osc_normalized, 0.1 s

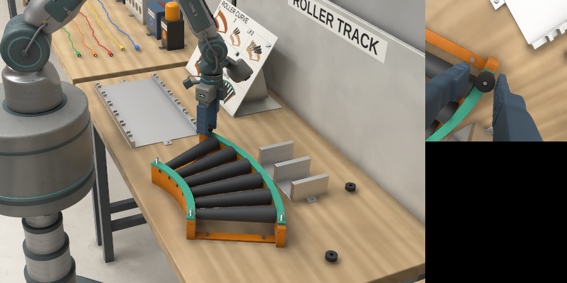R 463 -246 935, 0 0 -100, 92 39 0, 41. Base. Camera -552 -1433 1838, 56 64 -52, 77 -64 3

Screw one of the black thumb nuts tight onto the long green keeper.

[-0.022, 0.015, -0.002, 0.003, -0.003, 0.347, 0.10, 0.000, 0.000, 0.000]
